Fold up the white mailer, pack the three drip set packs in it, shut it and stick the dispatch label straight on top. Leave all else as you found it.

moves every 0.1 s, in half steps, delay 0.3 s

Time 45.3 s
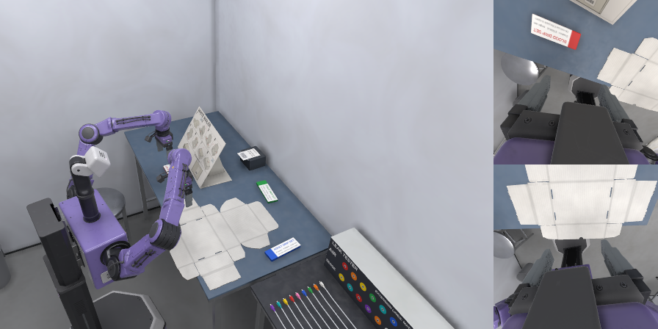C538 R440794558500600500560500420094e436761477 L406803648500600500560500420094e325763632

hold
R500498500 L500496500
R500490500e500490500 L500490500e500490500
R500478500e500478500 L500478500e500478500
R500464500e500464500 L500466500e500464500
R500452500e500452500 L499452498e500452500
R500440500e498444501 L499440498e502444499
R500432500e496438501 L500430500e502438496
R500430500e496436501 L500428500e502436496
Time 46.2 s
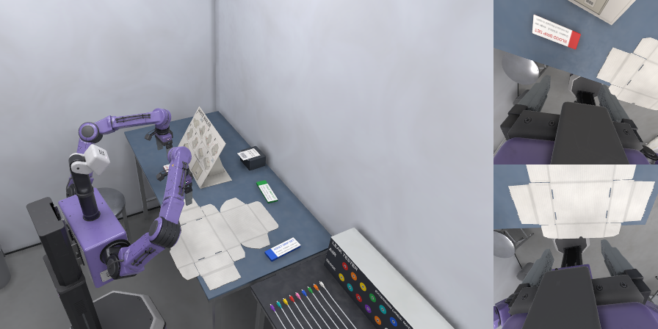C538 R440791558500600500560500420094e436759477 L406800648500600500560500420094e325761632

R500432500e498436501 L500432500e502436499
R499434498e498436501 L500434500e502436499
R500438500e500438500 L500440500e500438500
R500438500e500438500 L500440500e500438500
R500438500e500438500 L500438500e500438500
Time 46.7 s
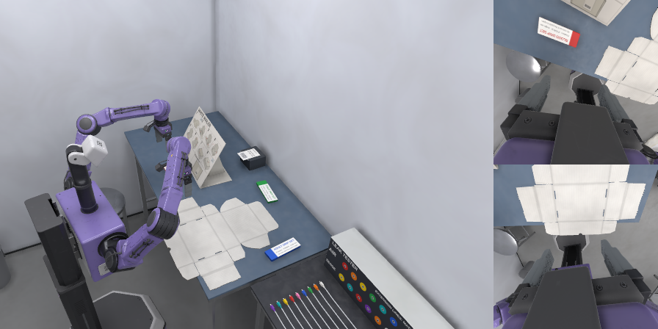C538 R440778558500600500560500420094e435748477 L406788648500600500560500420094e325750631

R500436500e500438500 L500436500e500438500
R499438498e500438500 L500438500e500438500
R499438498e500438500 L500438500e500438500
R500440500e502440499 L500440500e498440501
R500440500e500440500 L500440500e500440500
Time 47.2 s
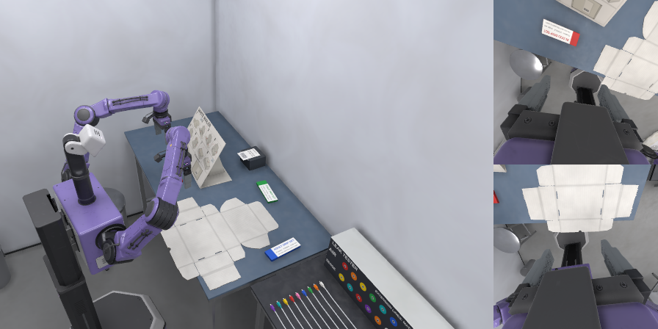C538 R440767558500600500560500420094e435736477 L406776648500600500560500420094e325739631

R500440500e500440500 L500440500e500440500
R500440500e500440500 L500440500e500440500
R500440500e500440500 L500440500e500440500
R500442500e502440499 L499442498e498440501
R500440500e500440500 L499440498e500440500
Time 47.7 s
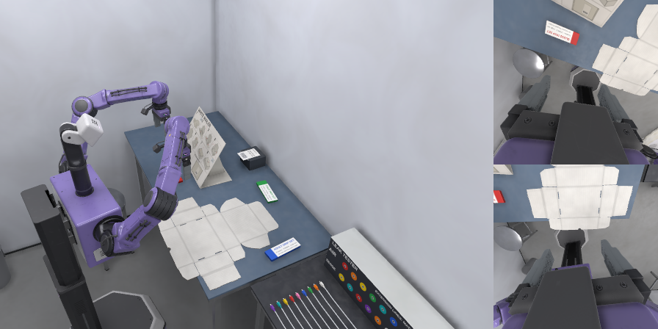C538 R440756558500600500560500420094e435725477 L406765648500600500560500420094e325727631

R500442500e500440500 L500440500e500440500
R500440500e500440500 L500440500e500440500
R500442500e502440499 L500442500e500440500
R500446500e503442498 L500448500e498442504
R500456500e506448498 L500456500e497448505
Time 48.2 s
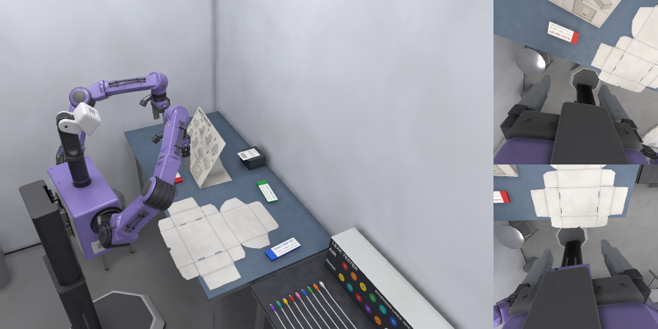C538 R440745558500600500560500420094e435714477 L406754648500600500560500420094e325716631

R500470500e505462496 L500468500e498462504
L500482500
R500492500
hold
hold
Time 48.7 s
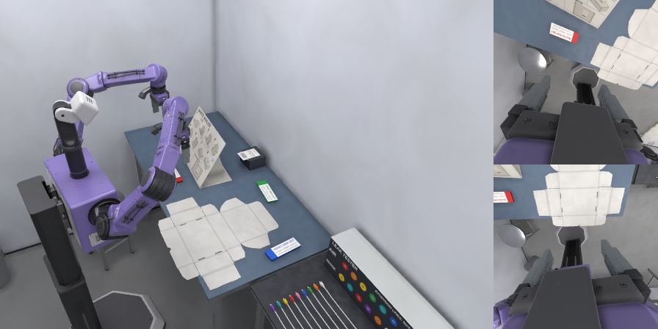C538 R440736558500600500560500420094e436703477 L406745648500600500560500420094e325706632

B501500498
B506500487
B514500469
R504500499 L504500499 B522499450
L513502500 B528498437
L513502497 B530498433
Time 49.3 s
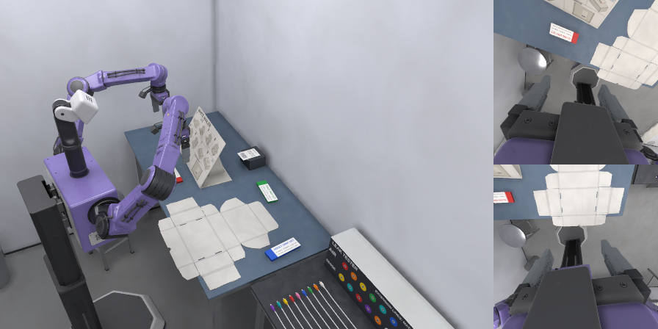C538 R440735558501600500559500419094e436702477 L407745648500600500559500419094e326705633

R506502495 B529498437
B524499448
L492496499 B516499464
R490496500 B507500484
L490498503
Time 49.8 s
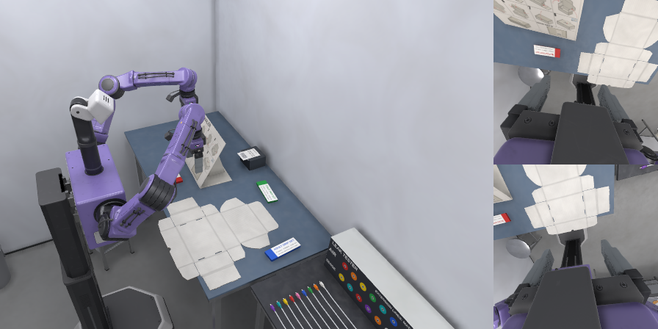C538 R457736543500600500542500409094e435702465 L443745639500600500542500409094e359705640

R492496503 L491498505
hold
R501500502
hold
hold
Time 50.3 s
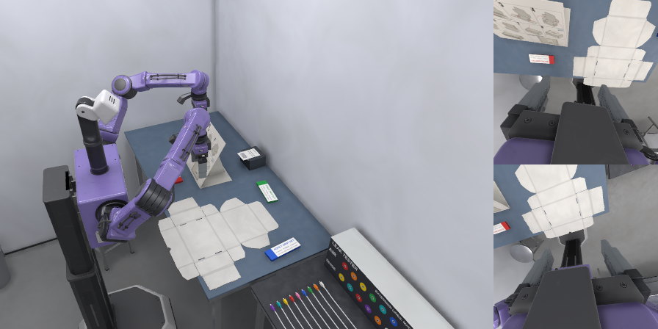C538 R461735538500600500536500407094e435702461 L452745634500600500536500407094e370705640

hold
hold
hold
hold
hold
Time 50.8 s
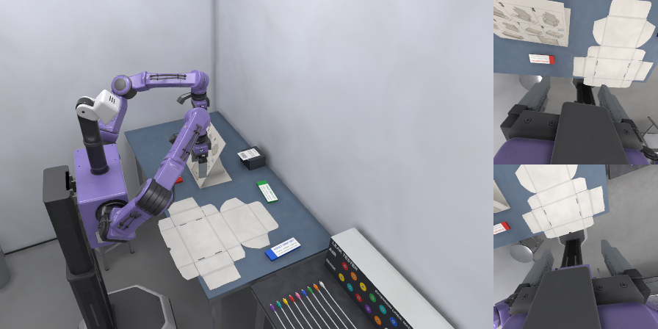C538 R461735538500600500536500407094e435702461 L453745634500600500536500407094e370705641

L502504499
L499522496502498503500
L500558490505494509500e516518513
L498606481510492515500e529532523
L491656469515490522500e540552534
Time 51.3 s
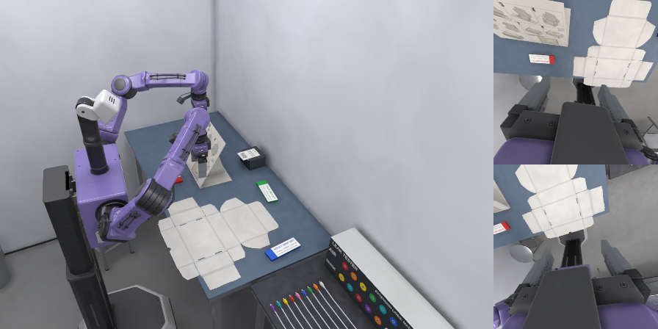C538 R461735538500600500536500407094e435702461 L453745634500600500536500407094e370705641

L481698454519488523500e548570544
L463726435520490522500e553588550
L443740415520492515500e552602553
L422738396517496505500e546616555
L403724378509498495500e537624553
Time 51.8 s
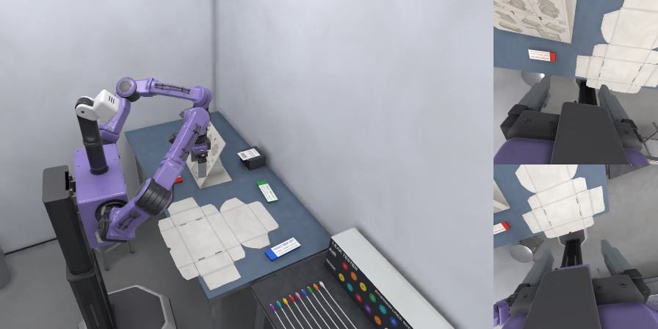C538 R461735538500600500536500407094e435702461 L452764631490599507540510409094e375711645

L390696362500500487500e527628547
L382664351489500480500e513628546
L380626350478498476500e505622535
L385590359473496476500e494610531
L397558375470496478500e487592526
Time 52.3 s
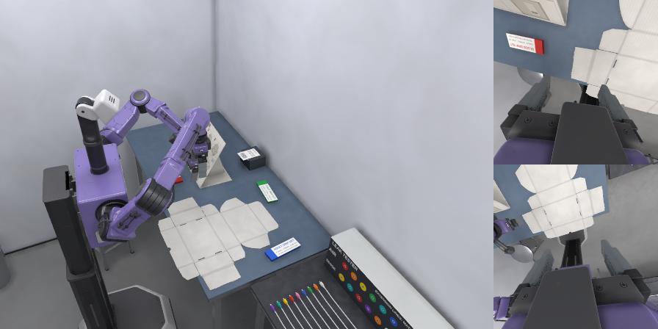C538 R461735538500600500536500407094e435702461 L438808612485598517542521412094e384731654

L415534396471496482500e485574520
L437518425477496487500e487552516
L463508453484496492500
hold
L493502491
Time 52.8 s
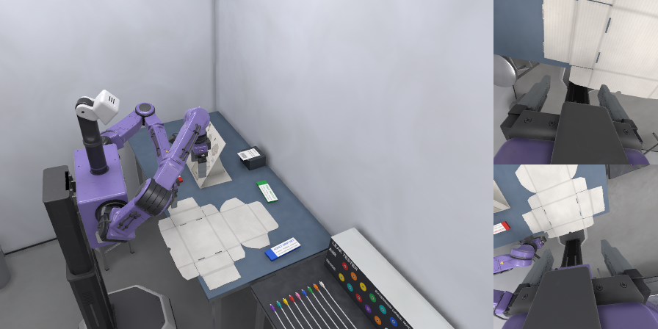C538 R461735538500600500536500407094e435702461 L418826587499600502545503411094e384751660

hold
hold
hold
hold
R504500499500502497500
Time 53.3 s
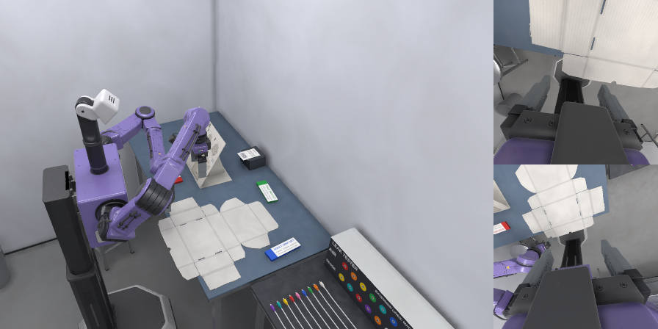C538 R461735538500600500536500407094e435702461 L413827581503600495547495412094e383755661

R512504498501504494500
R526508497502508486500
R542512495504512479500
R561514493506518469500e508518481
R578514492510522461500e511522476
R592512490515526452500e515528470
R606506495519528444500e515528465
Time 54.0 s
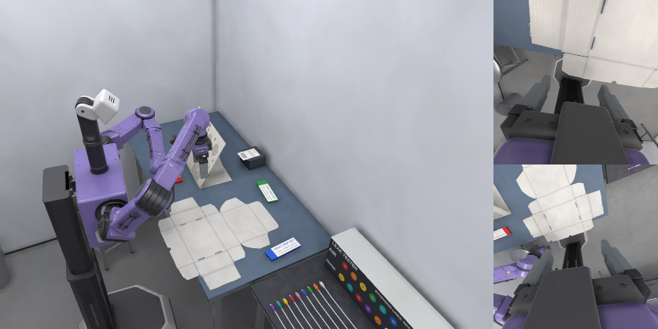C538 R464736538505600500533498406094e435702460 L413827581503600495547495412094e383755661

R616498497527530438500e514532460
R622488505535530431500e516536459
R625476513545528428500
R624464524553522425500
R616452536563516425500
